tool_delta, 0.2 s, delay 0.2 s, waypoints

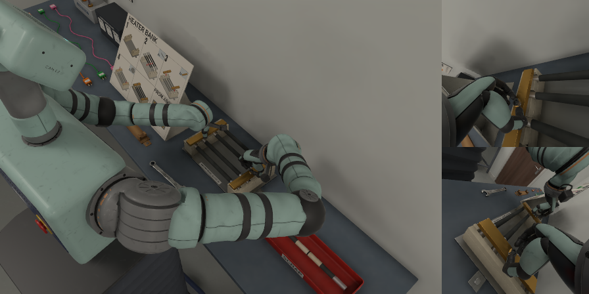R 82 948 686, 0 100 0, -73 0 68, 10, tips 15 23 91, 15 55 91, 5 36 62. L -64 951 859, 1 100 -1, -2 -1 -100, 10, tips 14 -24 90, 15 -56 91, 5 -37 60. Base. Camera 1011, -1 77 64, 100 1 0

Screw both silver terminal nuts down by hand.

R500499503500500449501t500500500i500501500m500501499 L500500500501500452499t499500499i501501500m500500501 B500500500
